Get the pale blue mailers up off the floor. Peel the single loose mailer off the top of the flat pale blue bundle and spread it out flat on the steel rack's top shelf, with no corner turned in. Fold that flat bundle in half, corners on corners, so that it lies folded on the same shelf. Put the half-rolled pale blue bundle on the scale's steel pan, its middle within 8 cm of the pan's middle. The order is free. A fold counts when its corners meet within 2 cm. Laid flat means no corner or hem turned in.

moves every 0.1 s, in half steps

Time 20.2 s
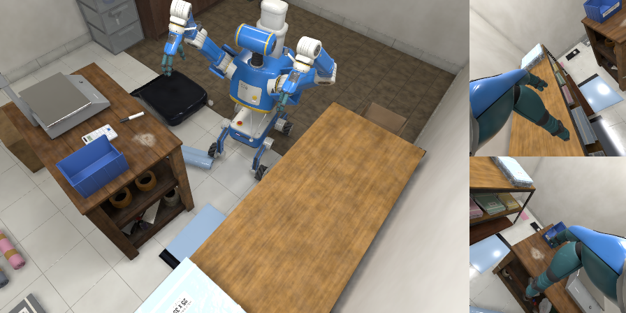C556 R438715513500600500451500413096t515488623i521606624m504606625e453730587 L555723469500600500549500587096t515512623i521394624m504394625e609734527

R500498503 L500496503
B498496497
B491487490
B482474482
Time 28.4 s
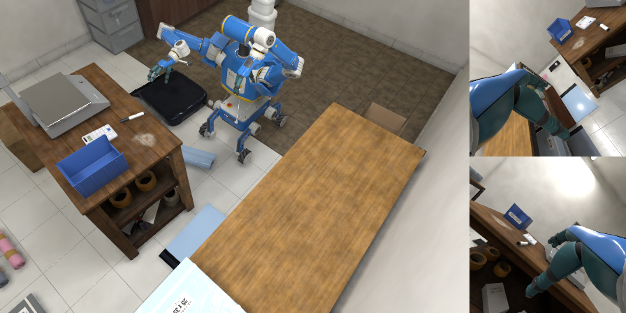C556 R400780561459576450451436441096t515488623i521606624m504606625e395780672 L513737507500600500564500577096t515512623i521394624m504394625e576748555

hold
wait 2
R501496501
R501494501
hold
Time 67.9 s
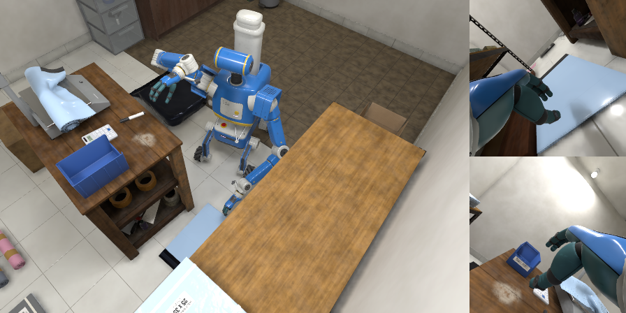C556 R417751495455571445456429445078t515500624i521593626m504593626e401770592 L494962451483596479560528575035t515478625i521428626m504428625e579898529

R500532503e504542499 L500532500e503542497
R500520503e506532497 L500520500e504532499
R501508501 L501508501e501518499
Le500504500
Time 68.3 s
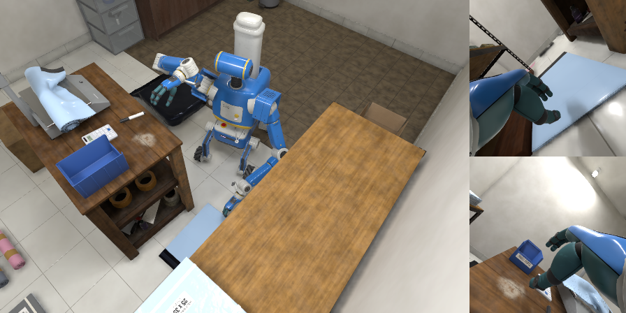C556 R417755495455571445456429445078t515500624i521593626m504593626e402777592 L494966451483596479560528575035t515478625i521428626m504428625e580905529

L500498500
hold
hold
hold
L500518503496500504500
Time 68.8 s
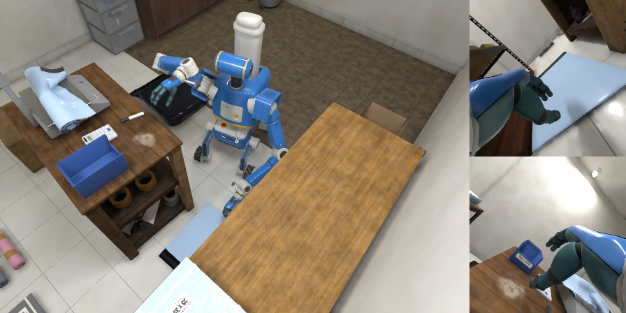C556 R417755495455571445456429445078t515500624i521593626m504593626e401776592 L494966451483596479560528575035t515478624i521428626m504428625e580905529

R500498503 L500538506493500507500
L501558510488498508500
L498558507488498508500
L500556508491500505500
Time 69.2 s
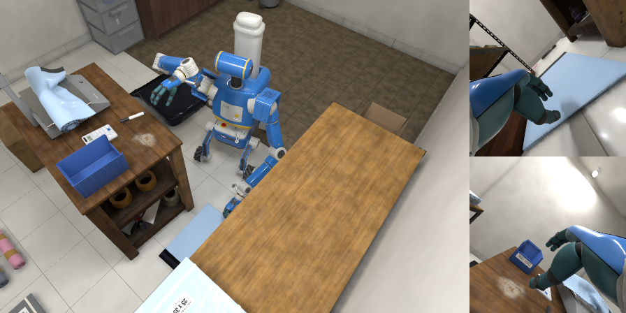C556 R417755495455571445456429445078t515500624i521593626m504593626e401776592 L494976452478594473558535573035t515478625i521428626m504428625e575910536

L500544503
L501534501
L499524501
L499512501
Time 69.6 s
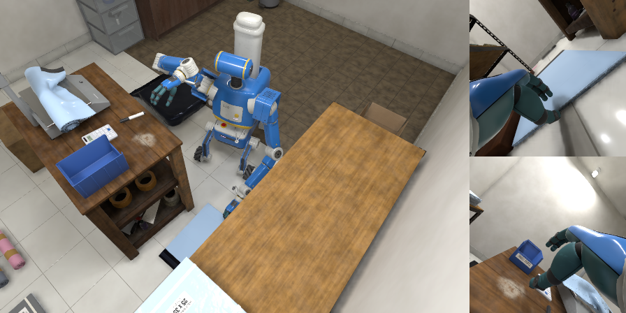C556 R417755495455571445456429445078t515500624i521593626m504593626e401776592 L494984453477593471558537572035t515478625i521428626m504428625e571913538

hold
hold
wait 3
L500500500
hold
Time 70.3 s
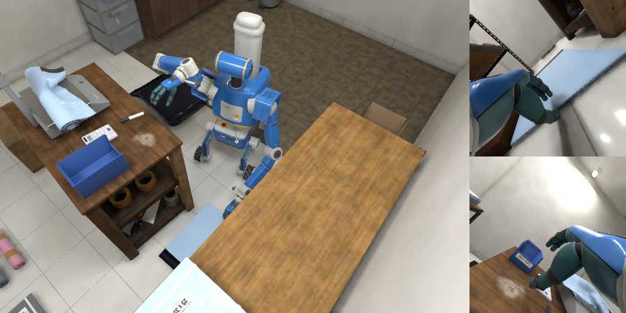C556 R417755495455571445456429445078t515500624i521593626m504593626e401776592 L493985453477593471558537572035t515478624i521428626m504428625e570913538

L500500500
L500500500
L500502500
L500502500
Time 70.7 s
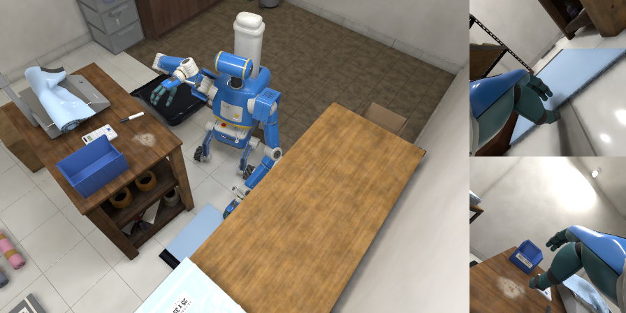C556 R417755495455571445456429445078t515500624i521593626m504593626e401776592 L494986453477593471558537572035t515478625i521428626m504428625e570913538

hold
L500500500
L500500500
L500502500
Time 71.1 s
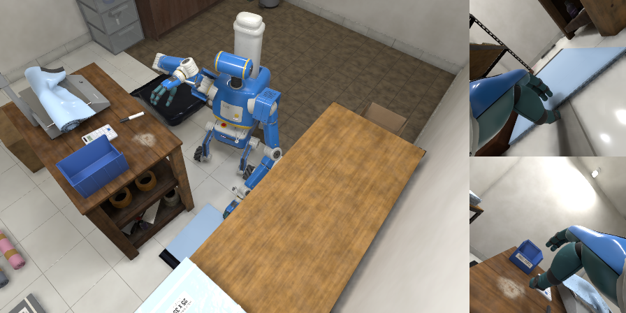C556 R417755495455571445456429445078t515500624i521593626m504593626e401776592 L494986453477593471558537572035t515478624i521428626m504428625e569913538

hold
hold
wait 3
L499500501
hold
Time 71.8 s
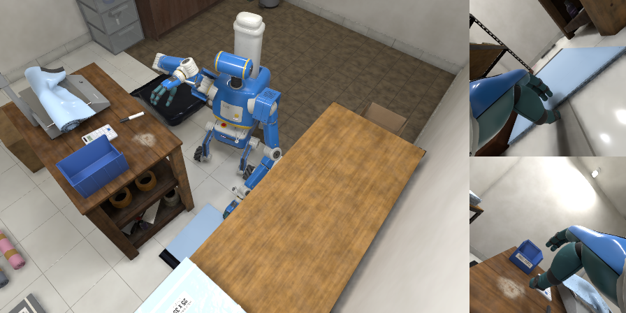C556 R417755495455571445456429445078t515500624i521593626m504593626e401776592 L493987453477593471558537572035t515478625i521428626m504428625e569913538

L500502500
hold
L500500500
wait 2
L499502496501500499500
L492504488506500497500t500501500
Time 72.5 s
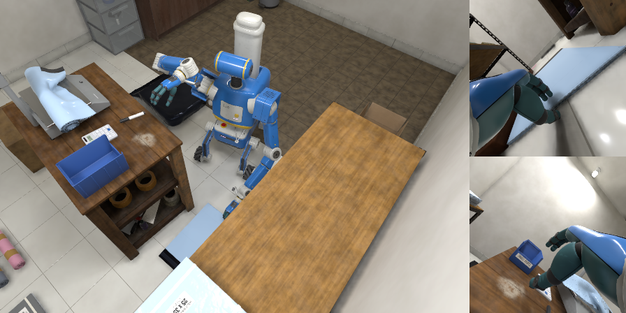C556 R417755495455571445456429445078t515500624i521593626m504593626e401776592 L493987453477593471558537573035t515478624i521428626m504428625e568913537

L489504485509500495500
L492504488510500490500
L497506494513500488500
L499506496516500488500
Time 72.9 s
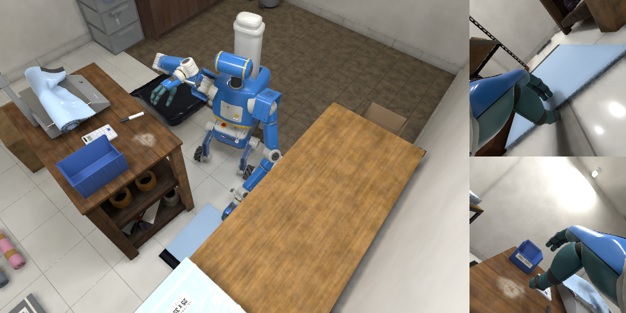C556 R417755495455570445456429445078t515500624i521593626m504593626e401776592 L492988451482596478560528575035t515478624i521428626m504428625e567909530

L500504497513498491500
hold
hold
L501504501
hold
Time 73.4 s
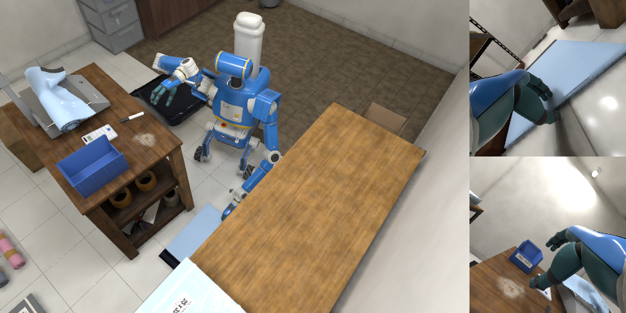C556 R417755495455570445456429445078t515500624i521593626m504593626e401776592 L491988450486598483561522576035t515479624i521428625m504428625e566907526

hold
hold
Lt500499500
Li500499499
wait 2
Lm499500501
L503506503500500500500t500495500i500503501m500505500
L507506504497500503500
L510506507494500503500t500495500i500504500m500505500
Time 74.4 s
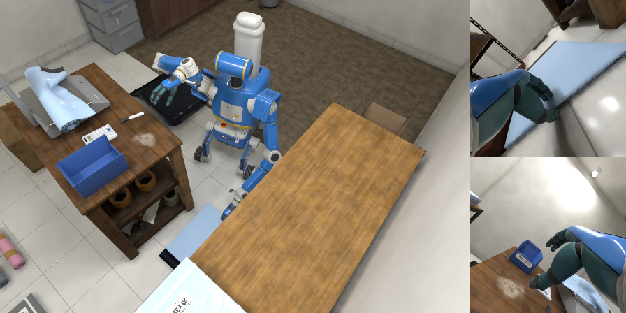C556 R417755495455570445456429445078t515500624i521593626m504593626e401776592 L492988450485597481561524576031t516475625i521430626m504430625e566907527

L510506510493500504500t500495500i500506500m500499500
L505504506501500499500t499495500m500499500
L500502500516500488500t499496500i500505500
L495498491526500478500t500496500i500507500
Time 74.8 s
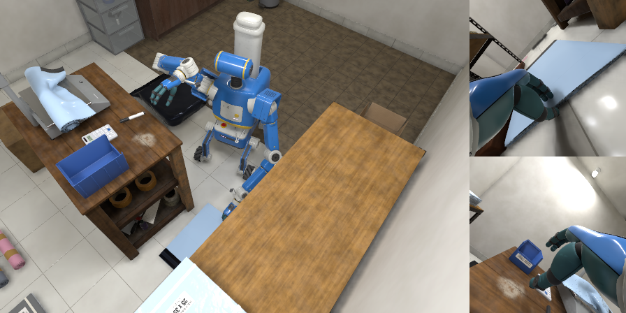C556 R417755495455570445456429445078t515500624i521593626m504593626e401776592 L492988451488598485561519577026t515472625i521433626m504430625e567907527

L495500491531500474500t500494499i500502499
L496502493523500481500t500497499i500503499m500501500
L499504496512500492500t500491498i500505499m500502500
L500504497497500503500t500488497i500507499m500503500
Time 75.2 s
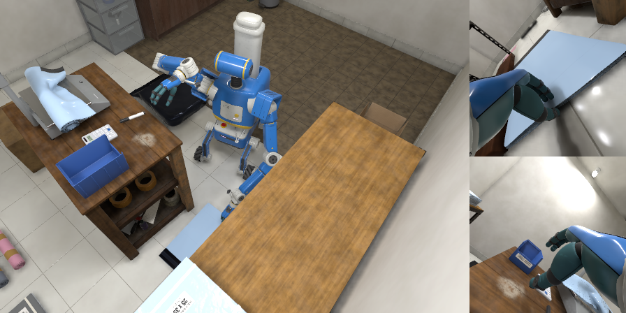C556 R417755495455570445456429445078t515500624i521593626m504593626e401776592 L491987450497600497562504578025t515474625i521437625m504431625e563900517

L501504499487500509500
L501502501480500516500
L500496503474500522500
L500494503477500519500
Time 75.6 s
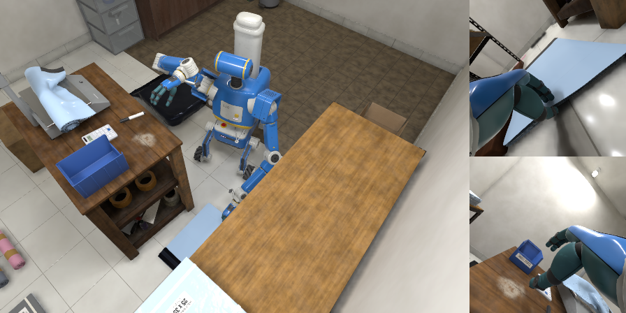C556 R417755495455571445456429445078t515500624i521593626m504593626e401776592 L491987450486598483561522576016t515468624i521441625m504433625e566905524

L499494501485500511500m500501500
Li500502499
Lt501494499
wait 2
Lt501494499i500502500m500501500
hold
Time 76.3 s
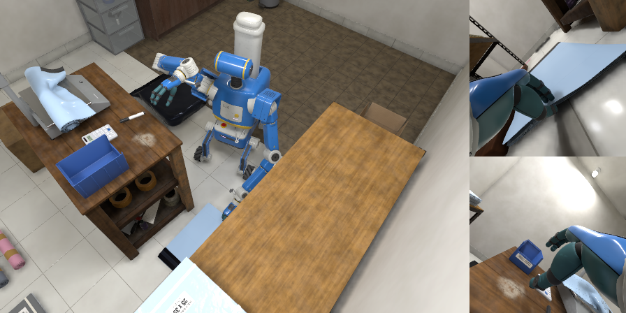C556 R417755495455571445456429445078t515500624i521593626m504593626e401776592 L491987450483596479560527575013t515466624i521442624m504435625e567908528

L500494500494500505500
L500488500487500509500t501493498i500503499
L500480503478500518500m500501499
L500474503472502523500
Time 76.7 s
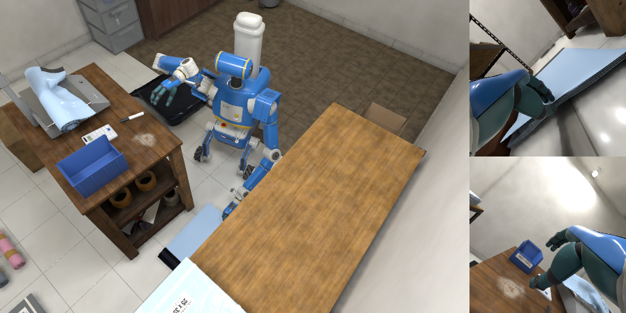C556 R417755495455571445456429445078t515500624i521593626m504593626e401776592 L491984449476592470558539572008t515462623i521444624m504436624e567911533

L504476504472500523500m500501500
L506480503477500519500
L504486504484500512500
hold
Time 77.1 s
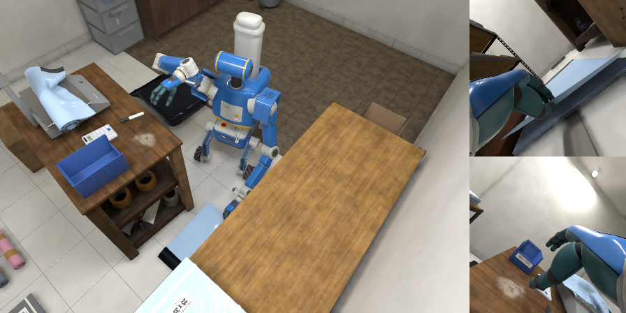C556 R417755495455571445456429445078t515500624i521593626m504593626e401776592 L491980450466584458553554565004t516460622i521444624m504436625e565916543

hold
Li500501500
hold
hold
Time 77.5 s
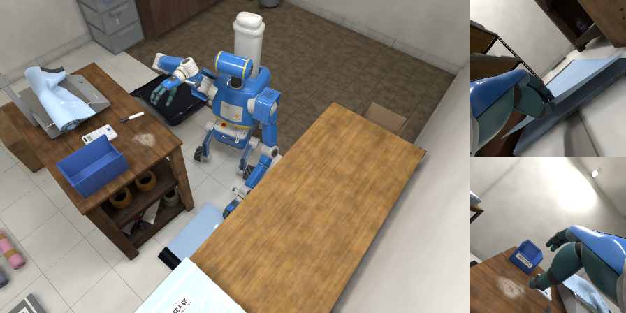C556 R417755495455571445456429445078t515500624i521593626m504593626e401776592 L491980450465584458553555565004t516460622i521444624m504436625e565916543

hold
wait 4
Lt500498500i499501500m500501500
Lt500494498i499504499m500502499
hold
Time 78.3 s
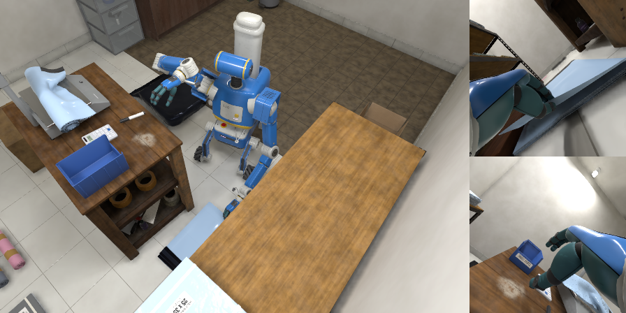C556 R417755495455571445456429445078t515500624i521593626m504593626e401776592 L491980450465584458553555565003t515459622i521444624m504437624e565916543

Lt501493498i500505498m500502499
hold
hold
Li500506498m500501500
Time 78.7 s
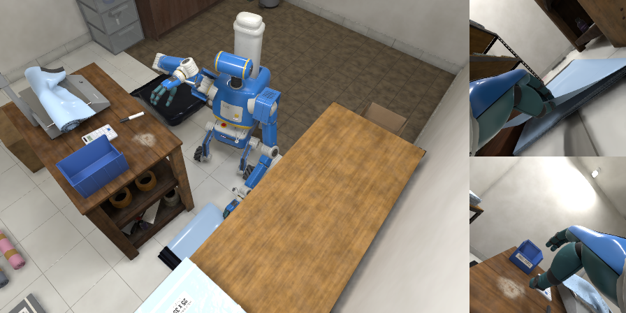C556 R417755495455571445456429445078t515500624i521593626m504593626e401776592 L491980450465584458553555565002t516458622i521444624m504439623e565916543

L499486499497500503500t500496499i500505499
L499464496491500505500t500497499i500504499m500500501
L497444494487500509500t500498499
L497430494485500511500
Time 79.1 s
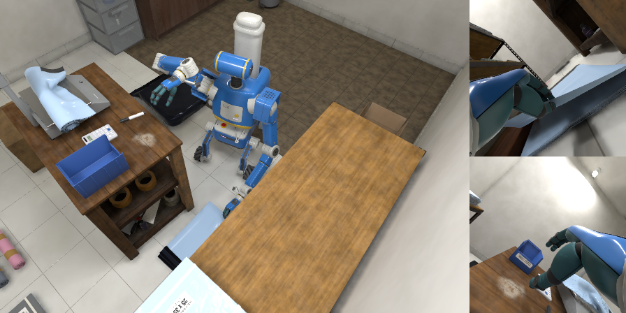C556 R417755495455571445456429445078t515500624i521593626m504593626e401776592 L490973449462579453550561562002t516459623i521445624m504439624e566917545

L495424494484500512500i499503499
L493420493483498514500t500499500
L492420491487498509500i500502500
L492420491496500504500m500499500
